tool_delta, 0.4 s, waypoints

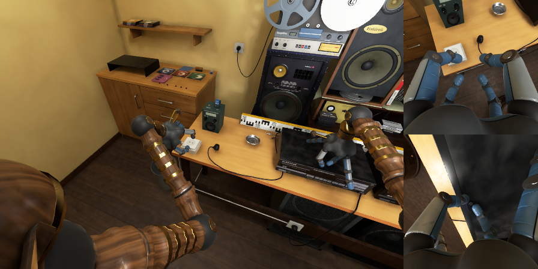R 609 697 578, 0 100 0, 98 0 19, 18, tips 0 -18 178, 146 0 158, 0 19 179, -143 0 160. L -83 616 668, 48 71 52, 86 -50 -11, 62, tips 0 41 179, 40 0 178, 0 -40 179, -41 0 179. Camera 813, 0 66 75, 100 0 0

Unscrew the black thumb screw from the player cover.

R500500501500500589501t500500500i500500500m500500500r496500496 L500500500500500500501t500501500i500500500m501499500r500500500
